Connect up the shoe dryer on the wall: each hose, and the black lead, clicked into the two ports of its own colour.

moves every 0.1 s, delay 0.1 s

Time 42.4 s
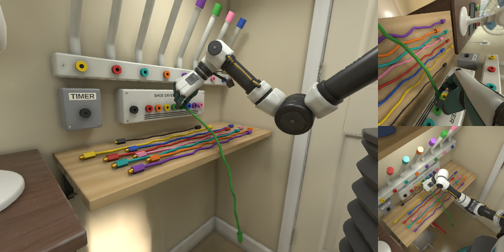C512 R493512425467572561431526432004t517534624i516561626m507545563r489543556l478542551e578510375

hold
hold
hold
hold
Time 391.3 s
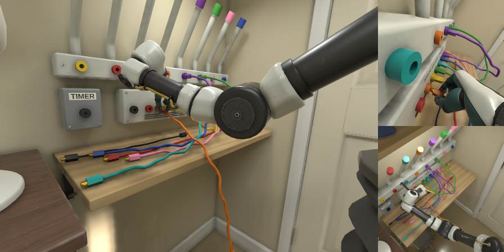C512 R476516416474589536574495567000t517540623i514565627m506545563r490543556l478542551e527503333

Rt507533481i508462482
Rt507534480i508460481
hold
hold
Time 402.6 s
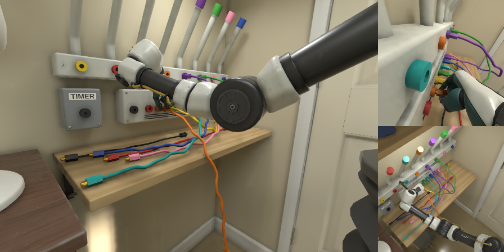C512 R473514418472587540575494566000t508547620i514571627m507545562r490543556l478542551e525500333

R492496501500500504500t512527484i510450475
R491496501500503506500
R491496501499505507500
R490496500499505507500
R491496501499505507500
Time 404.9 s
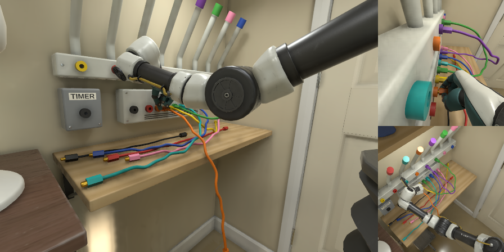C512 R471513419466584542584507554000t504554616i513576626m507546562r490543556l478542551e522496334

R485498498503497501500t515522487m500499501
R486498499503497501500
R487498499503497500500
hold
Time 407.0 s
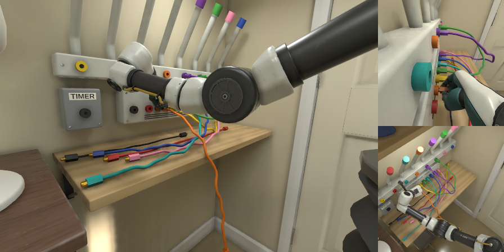C512 R469514418469581550587502550000t506557614i513579626m507546562r490543556l478542551e521495332

R488495505495498508500
R488496504499497504500
R489497502503497500500
R489498502506497497500
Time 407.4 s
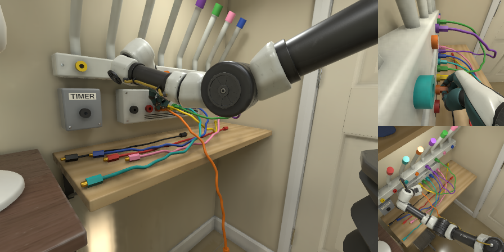C512 R468513419465581547587509548000t507558614i513580625m507547562r490543556l478542551e520494333

R489498502506497496500
hold
R490497503503497500500
Rt514522484
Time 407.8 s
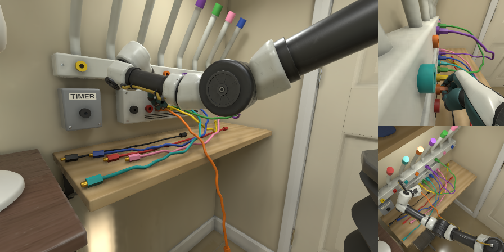C512 R468514419470580551588502548000t507558614i513581625m507547562r490543556l478542551e519494332

hold
hold
hold
hold
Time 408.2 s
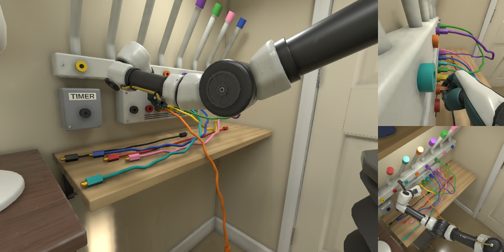C512 R468514419469580552588502548000t507558614i513581625m507547562r490543556l478542551e519494332

R502497503t512518489i513436471
R513497503t512514492i512439475
R518498503t511512494i511442478
R519498502t510512494i509450483
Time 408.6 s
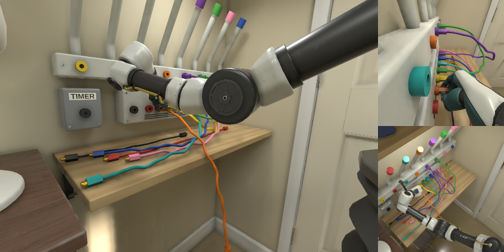C512 R470514419467579551586503550000t508551618i514574626m507545563r490543556l478542551e523499332

R517495498t509510496i506463489r500501499l500500499
R517490493501499499500t509507498i503475494m500500499
R519484484501494499500t509509498i502484496
R522478476501489500500t507510497i502490497
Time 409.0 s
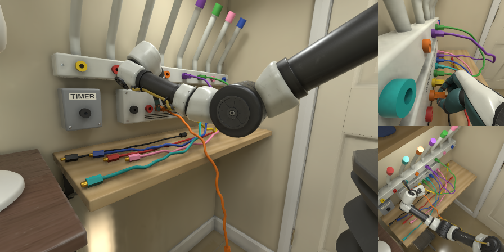C512 R475512418466579551585503553003t512536624i515562626m507545562r490543555l478542550e527504332

R520479471500483501500t503509497i501492498m500500501l500500501
R513486470500480501500t500487502i499508501m500499513r500497511l501497510
R504494472500479501500t500484502i499510501
R500498477500482501500i499509501l501498507
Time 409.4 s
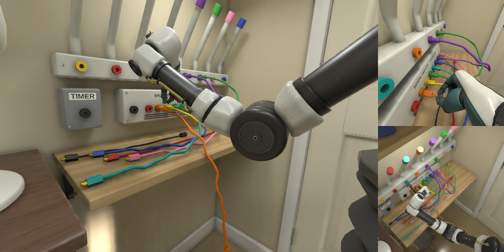C512 R481506407454578542570504571003t515534624i516561625m507543572r490540564l479539558e537514329

R499499486t500494501m499500502r500500502
hold
R500498498
hold
R499499496500498500500
R498500492500496500500
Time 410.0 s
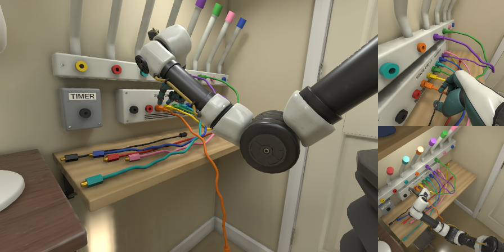C512 R480506403450578537563504577011t515528624i515565625m506544574r490540566l479539560e539517327

R496503486500492501500
R493504482500488501500
R491506479500484501500
R490506478501481501500
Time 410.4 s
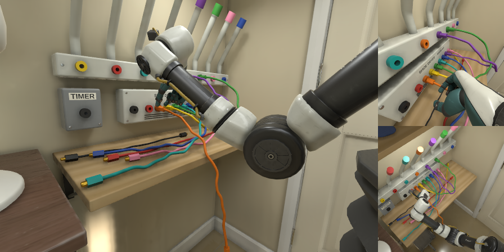C512 R477508398444578529552505586011t515528625i515565625m506544574r490540566l479539560e542520324

R491507478501479501500
R491506479500478501500
R490505480500478501500
R490505481500478501500
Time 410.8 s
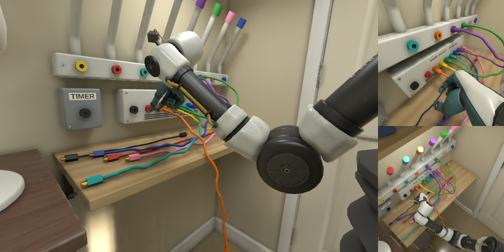C512 R473511390438577515530505595011t515528625i515565625m506544574r490540566l479539560e547524322

R491506481500478502500
R491505482500478502500
R491506483500478502500
R490506483500478501500
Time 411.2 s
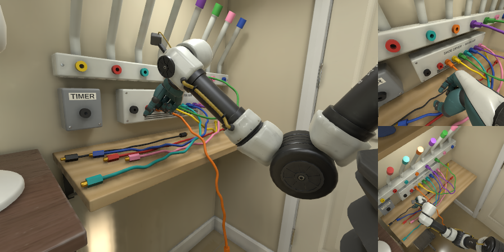C512 R469514382435576495498505600011t515528625i515565625m506544574r490540566l479539560e554526324

R490507483500478501500
R490506483500478501500
R490507484500478501500
R489508484499478501500
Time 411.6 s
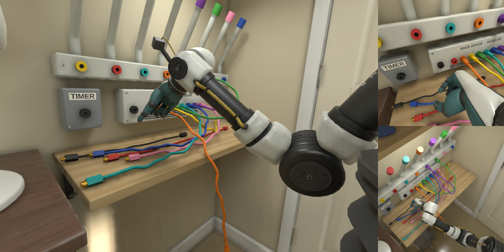C512 R465518376438575477471505595011t515528625i515565625m506544574r490540566l479539560e559526328

R488510484499478501500
R487511483500478502500
R487513484500478502500
R487515485500479502500
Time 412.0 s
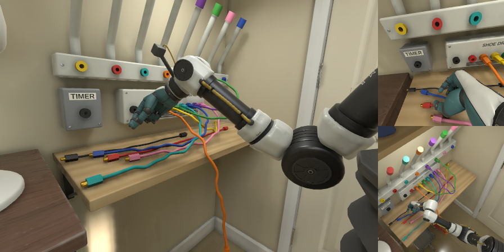C512 R460522370446574460445505583011t515528625i515565625m506544574r490540566l479539560e561525331

R488516488500481501500
R490518491500484501500
R492516495500488501500
R495513498500491500500
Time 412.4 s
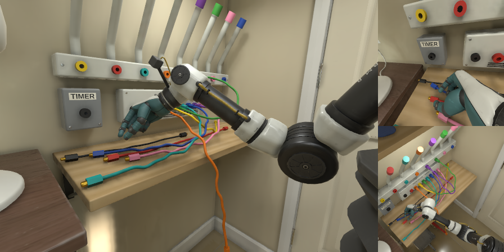C512 R456529366455573449428504569011t515528625i515565625m506544574r490540566l479539560e560523333

R497507499500495500500
hold
hold
R501499499
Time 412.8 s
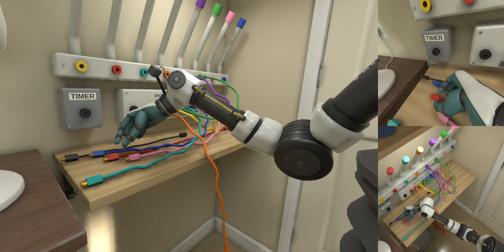C512 R456532366457573447425504566011t515528625i515565625m506544574r490540566l479539560e559523333

hold
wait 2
R497502497500498500500
R493507496500497500500
R489516495500496500500
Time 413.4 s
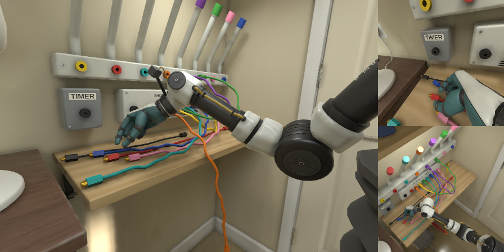C512 R455533366458573446424504565011t515528625i515565625m506544574r490540566l479539560e558522333

R488521495501496500500
R492520496
R496515498
R500507499
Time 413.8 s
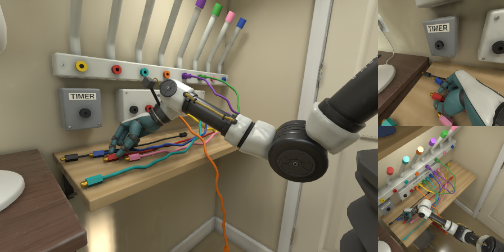C512 R451540365461573445421504562011t515528625i515565625m506544574r490540566l479539560e554523331

hold
R501501498
R501501498499500500500
hold
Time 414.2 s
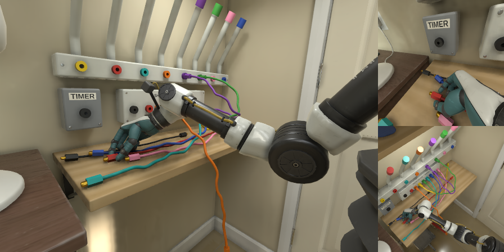C512 R451541365460574445421503562011t515528625i516565625m506544574r490540566l479539559e554523331

Ri499501500
Rl500501500
R501501498500503499500t500506500i500495500
R501501497501508498500
R502501497502514498500i500494500
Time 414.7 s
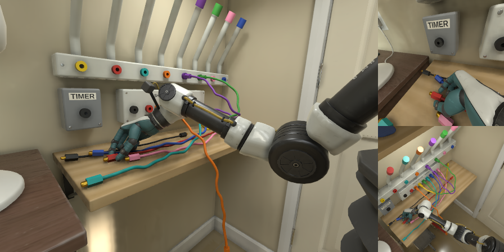C512 R451541365459574447424503564007t515531625i515563626m506543574r490540566l479540559e554523329

R503501496502516497500t500503499i500496499l500499500
R503500496501514498500t501509497i501491497m500500499r500500499l500500499
Rt501515496i502486496m500500497r500500497l500500497
R501501499500503499500t501515495i502485495
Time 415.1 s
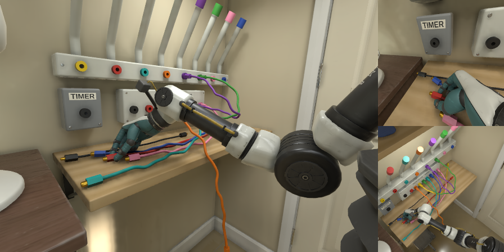C512 R451541364453576456435503576006t515532624i516562626m506543573r490540565l479539559e554527323

R501500499m500500497r500500497
R502500498m500500497r500500497l500500498
R503500497m500500497l500501498
R504501496m500500497r500500497l500501498
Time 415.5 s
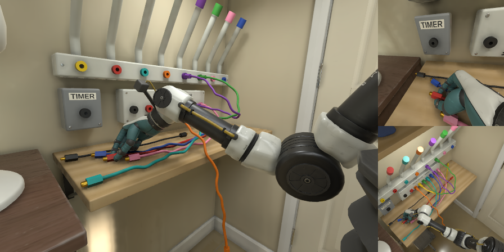C512 R451541364453577457435503576005t515532624i515561626m506544569r490540561l479540555e554527323

R504501495
R504501494m500500497r500501497l500501498
R504501494
R504501495t502515496m500500497l500501498
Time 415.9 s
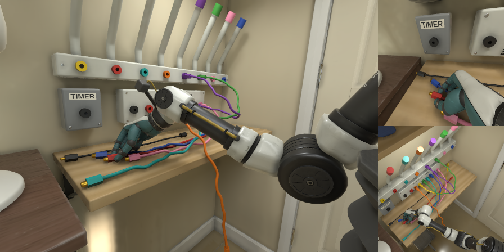C512 R452541363453577457436503576005t514532624i515561625m506544566r490541558l479541553e555527322

Rm500500497r499501498l500500498
hold
hold
hold
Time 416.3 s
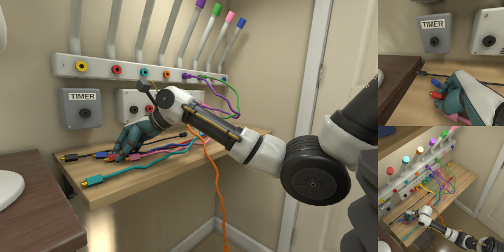C512 R453541363453577457436503576005t515533624i515561625m506544563r490542556l478542551e556528322

Rt502517494i503483494m500501500r500501500
Rt503527490i505474489
Rt504531487i506470486
R501500498t504531486
R501496498t504531486
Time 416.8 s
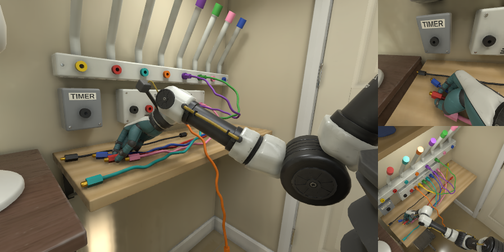C512 R453541363453577456436504576004t515533624i516560625m506545563r490542556l478542551e556528322

R501490499
R500480499
R499472500t504524491i504476490m500500499r500501499
R500474500t504516495i503484495m500501499l500501499
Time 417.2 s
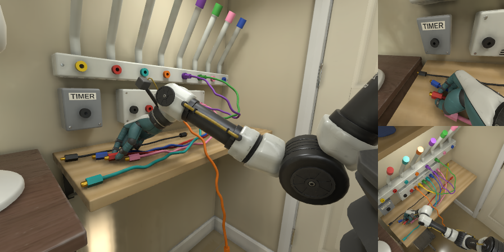C512 R453536363453577456436504576004t512534624i517560625m506545563r490543556l478542551e554527323

R500480500t504515496i501485495
R500489500t505518494i499483493
R500493499t504516495i500486495
hold
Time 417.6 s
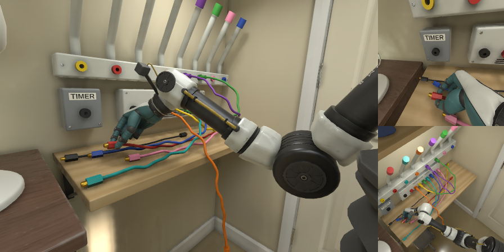C512 R453531363453577456436504576005t512532625i518559625m506546562r490543555l478543550e553526324

hold
hold
hold
R504496504t504519494i503483494m500499501
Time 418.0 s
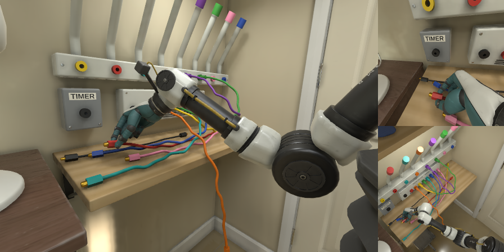C512 R453531363453577456436504576005t512532625i516560625m506546562r490543555l478543550e553526324

R509491510t503520493i503482493
R519484522
R527478531
R532473539500501500500t504522492i502480492
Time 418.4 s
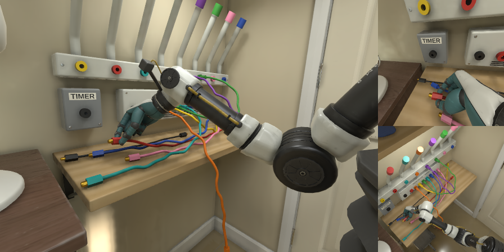C512 R458527370453577456436504577004t510533624i517559625m506545563r490543555l478543550e559523333

R532472540500502500500t504520493i502482493
R526477532500509499500
R519484522501516498500
R512489513500521497500
